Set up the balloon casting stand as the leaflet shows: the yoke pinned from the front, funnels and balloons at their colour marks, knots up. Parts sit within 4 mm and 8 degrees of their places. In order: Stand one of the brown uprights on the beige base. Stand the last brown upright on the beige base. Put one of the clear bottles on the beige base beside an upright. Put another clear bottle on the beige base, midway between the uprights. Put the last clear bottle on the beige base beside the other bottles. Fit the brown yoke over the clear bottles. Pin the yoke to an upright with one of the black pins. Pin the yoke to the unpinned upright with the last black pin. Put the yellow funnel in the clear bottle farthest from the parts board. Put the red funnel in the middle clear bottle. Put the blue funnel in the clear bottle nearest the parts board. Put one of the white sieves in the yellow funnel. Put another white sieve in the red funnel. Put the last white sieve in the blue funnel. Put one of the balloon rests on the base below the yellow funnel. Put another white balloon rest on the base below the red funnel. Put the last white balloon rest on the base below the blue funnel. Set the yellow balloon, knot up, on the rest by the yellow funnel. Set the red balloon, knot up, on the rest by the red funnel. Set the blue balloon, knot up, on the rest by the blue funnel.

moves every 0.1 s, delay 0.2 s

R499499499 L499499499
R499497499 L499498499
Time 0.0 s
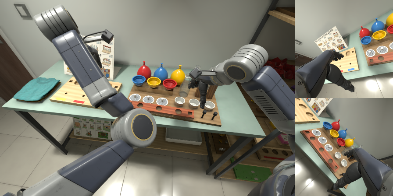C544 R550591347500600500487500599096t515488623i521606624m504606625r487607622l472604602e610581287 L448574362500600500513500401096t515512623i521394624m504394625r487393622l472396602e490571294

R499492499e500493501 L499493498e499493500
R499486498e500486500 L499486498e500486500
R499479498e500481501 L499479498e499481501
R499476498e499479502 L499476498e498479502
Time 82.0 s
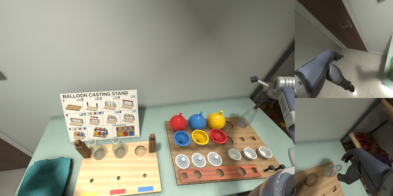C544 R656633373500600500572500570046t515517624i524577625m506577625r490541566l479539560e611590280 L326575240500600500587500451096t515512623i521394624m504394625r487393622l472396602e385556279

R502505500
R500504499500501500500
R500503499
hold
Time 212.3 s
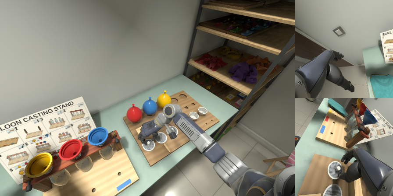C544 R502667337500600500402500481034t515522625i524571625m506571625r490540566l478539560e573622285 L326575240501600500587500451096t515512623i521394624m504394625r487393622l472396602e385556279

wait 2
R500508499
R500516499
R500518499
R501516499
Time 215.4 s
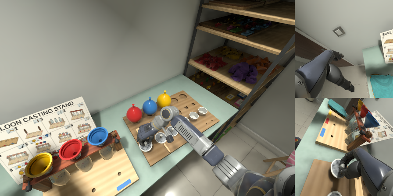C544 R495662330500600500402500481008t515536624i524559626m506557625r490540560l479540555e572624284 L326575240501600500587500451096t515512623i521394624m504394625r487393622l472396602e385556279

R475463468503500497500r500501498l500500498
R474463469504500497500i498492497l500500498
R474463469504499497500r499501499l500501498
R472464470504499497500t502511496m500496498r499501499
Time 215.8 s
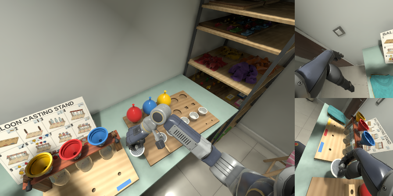C544 R484646317504600505402505481008t515536624i524560626m506557625r491541557l479541552e569622288 L326575240500600500587500451096t515512623i521394624m504394625r487393622l472396602e385556280

R470465471505500498500
R467466473504500499500r500501499
R464467476503500500500r500501499e463475530
R462468480
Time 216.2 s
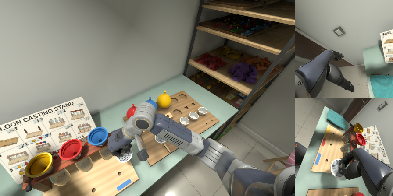C544 R471630305508599511402510481007t515536624i524560626m506557624r490542556l478542551e557615300 L326575240500600500587500451096t515512623i521394624m504394625r487393622l472396602e385556280

R461468484501500501500
R459470488499499502500
R456474490497499503500t501513496i499491497r500501500
R453482492496500504500
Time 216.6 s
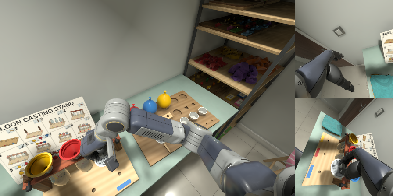C544 R453617298508599513402510480007t515536624i524560626m506557624r490542556l478542551e539603310 L326575240500600500587500451096t515512623i521394624m504394625r487393622l472396602e386556280

R450489494496500504500i498490497
R448496496495500504500t502513496m499495498
R448500497495500503500e465483492
R449504498496500503500
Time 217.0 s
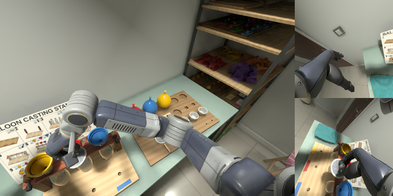C544 R430611296503600505402504480007t515536624i524559626m506557624r490543556l478542551e521595309 L326575240500600500587500451096t515512623i521394624m504394625r487393622l472396602e386556280

R449506498497500503500
R454507498498500502500
R461507498m500497499
R471508499
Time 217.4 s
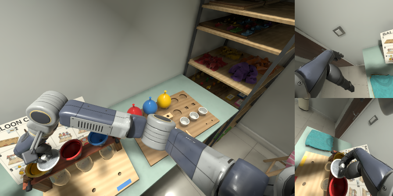C544 R408613294501600499402501479007t515536624i524559626m505556624r490543556l478542551e505588302 L326575240500600500587500451096t515512623i521394624m504394625r487393622l472396602e386556280

R482508500
R491508501
R498508500
R501507500
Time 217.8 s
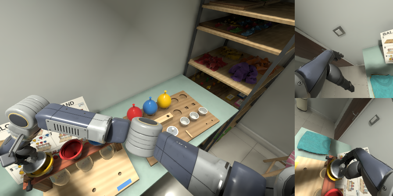C544 R398617294501600500402501479007t515536624i524559626m505556624r490543556l478542551e498584297 L327575240500600500587500451096t515512623i521394624m504394625r487393622l472396602e386556280

R502505500
R502503499
hold
hold
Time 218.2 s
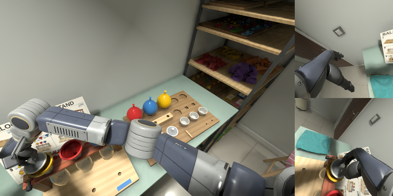C544 R397619294500600500402500479007t515536624i524559626m505556624r490543556l478542551e498585297 L327575240500600500587500451096t515512623i521394624m504394625r487393622l472396602e386556280

hold
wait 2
R502501499
R502503500499500501500
R502504501t503512496i498489496
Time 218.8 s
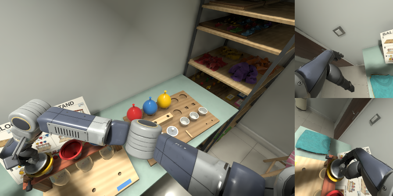C544 R398620294500600500402500479007t515536624i524559626m505556624r490543556l478542551e498585297 L327575240501600500587500451096t515512623i521394624m504394625r487393622l472396602e386556280

R503504500499500501500
R503505499
R502505499
R501505499
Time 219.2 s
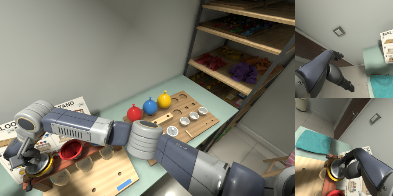C544 R398622295499600498402499480007t515536624i524559626m505556624r490543556l478542551e499587297 L327575240501600500587500451096t515512623i521394624m504394625r487393622l472396602e386556280

R501505499
R502505499
R502504499
R502503499
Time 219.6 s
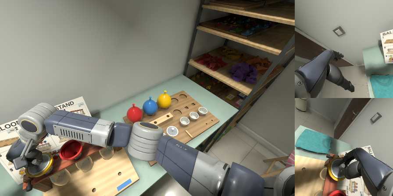C544 R398625295499600498402499479007t515536624i524559626m505556624r490543556l478542551e499588296 L327575240501600500587500451096t515512623i521394624m504394625r487393622l472396602e386556280

hold
hold
hold
R501500499t502510497i498492497m500498499
Rt501503499i499497499m500499500
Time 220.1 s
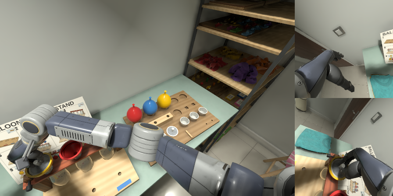C544 R398626295499600499402499479007t515536624i524559626m505556624r490543556l478542551e500589296 L327575240500600500587500451096t515512623i521394624m504394625r487393622l472396602e386556280

Rt500499500i500501500m500501500
Rt500498500i500502500m500502500
Rt500497500i500503500m500504500
Rt500496500i500504500m500505500
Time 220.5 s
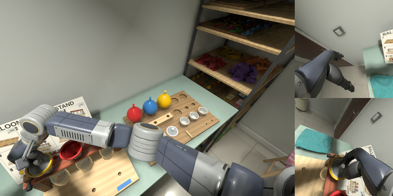C544 R398626295499600499402499479009t515534624i524560626m505557624r490543556l478542551e499589296 L327575240501600500587500451096t515512623i521394624m504394625r487393622l472396602e386556280

Rt500489500i500511500m500512501r500498503l500499504
Ri500509500m500511501r500499503l500499503
Rr500498506l501498506
Rm501503500r500500504l500499503
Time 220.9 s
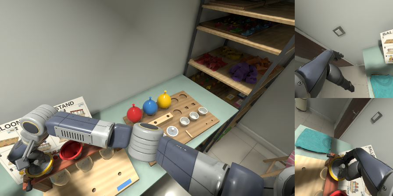C544 R398626295499600499402499479026t515526624i524569626m505566625r490542558l478541553e499589296 L327575240501600500587500451096t515512623i521394624m504394625r487393622l472396602e386556280

Rr500500504l500500503
Rr500500502l500500502
Rr500500502l501499502
Rl501500501
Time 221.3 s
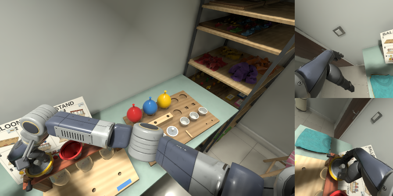C544 R398626295499600499402499479034t514522624i524572626m506571625r490541564l478540558e499589296 L327575240501600500587500451096t515512623i521394624m504394625r487393622l472396602e386556280

R502497499r500499501l500500501
R502489499r500499501l500500501
R503481500r500499501
R508479502e503491508
R516481506
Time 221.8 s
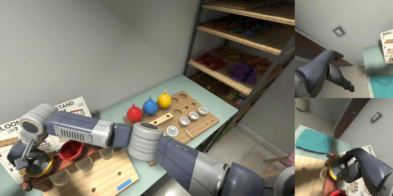C544 R398623295499600499402499479035t514522624i524572626m506571625r490540565l478539559e499587297 L327575240501600500587500451096t515512623i521394624m504394625r487393622l472396602e386556280

R529482512
R539483516
R545485519
R547486520
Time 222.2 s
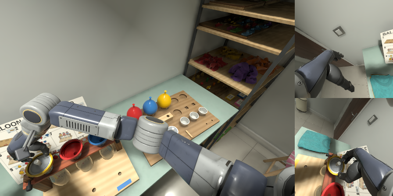C544 R407614299499600499402498480035t514522624i524572626m506571625r490540566l479539560e508589304 L327575240501600500587500451096t515512623i521394624m504394625r487393622l472396602e386556280

R548489520e534508516
R549493520500500499500e536508514
R550499520
R550504520
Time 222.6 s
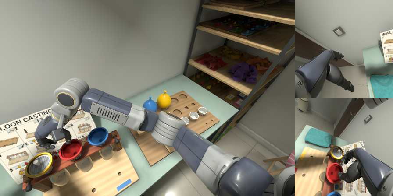C544 R427609308498600499402498480035t514522624i524572626m506571625r490540566l479539560e524593311 L326575240501600500587500451096t515512623i521394624m504394625r487393622l472396602e386556279

R549509519
R548512519500500499500
R548515519
R547517519
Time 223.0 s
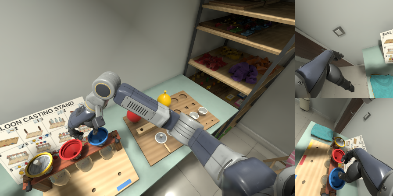C544 R448612317499600499402499480035t514522624i524572626m506571625r490540566l479539560e540602311 L326575240501600500587500451096t515512623i521394624m504394625r487393622l472396602e386556279

R546519518e534515490
R545520518e532513489
R545522518
R544524518
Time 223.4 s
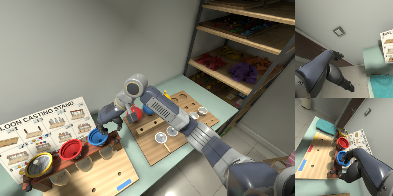C544 R468620325499600499402499480035t514522624i524572626m506571625r490540566l479539560e555609306 L326575240501600500587500451096t515512623i521394624m504394625r487393622l472396602e385556279

R542526518501501499500
R540529518
R539531517
R539532516
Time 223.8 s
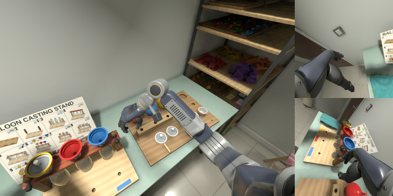C544 R487631334499600500402499481035t514522624i524572626m506571625r490540566l479539560e565616298 L326575240501600500587500451096t515512623i521394624m504394625r487393622l472396602e385556279

R538533516
R537534515
R536534515e511503490
R534534514e510501493
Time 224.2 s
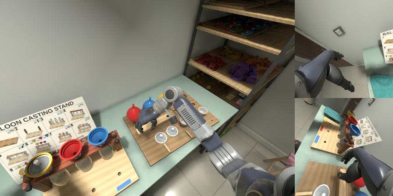C544 R503646341500600500402500481035t514522624i524572626m506571625r490540566l479539560e571620291 L326575240501600500587500451096t515512623i521394624m504394625r487393622l472396602e385556279

R528529512
R522523508
R516517506
R511513504
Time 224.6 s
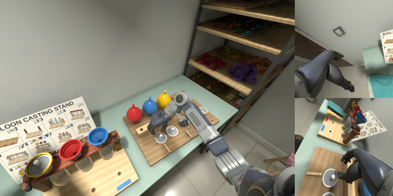C544 R516660347500600500402500481035t514522624i524572626m506571625r490540566l479539560e574620288 L326575240501600500587500451096t515512623i521394624m504394625r487393622l472396602e385556279

R506510502
R503508500
R501505499
R500503499
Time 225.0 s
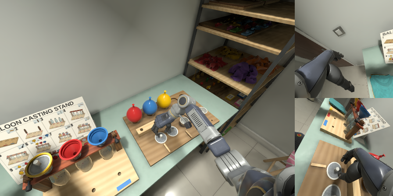C544 R520665349500600500402500481035t514522624i524572626m506571625r490540566l479539560e574621287 L326575240501600500587500451096t515512623i521394624m504394625r487393622l472396602e385556279

hold
R501500499
hold
hold
